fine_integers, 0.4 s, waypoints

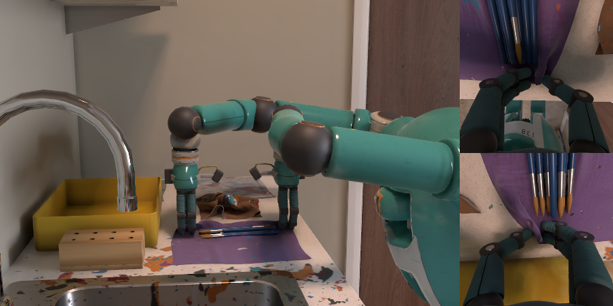R 603 -66 15, 0 1 -100, 2 100 1, 15, tips 0 -15 142, 12 17 144, -12 17 144. L 377 -72 15, 1 -1 -100, -4 -100 1, 16, tips 0 17 144, 12 -16 145, -12 -16 145. Base. Camera 637 1159 412, -11 -98 -18, -99 11 -1
60303,-6614,1470,360,31402,122,1474,0,-1500,14248,1152,1674,14443,-1151,1694,14437,37706,-7155,1518,31349,-622,110,1588,0,1666,14358,1151,-1631,14480,-1152,-1633,14453,0,0,0

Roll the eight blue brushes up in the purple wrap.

60401,-6509,1125,352,31427,76,47,0,-670,13996,1151,989,14293,-1152,1007,14286,37725,-6954,1117,31422,-616,9,0,0,676,14084,1151,-929,14286,-1152,-943,14303,-12,25,0
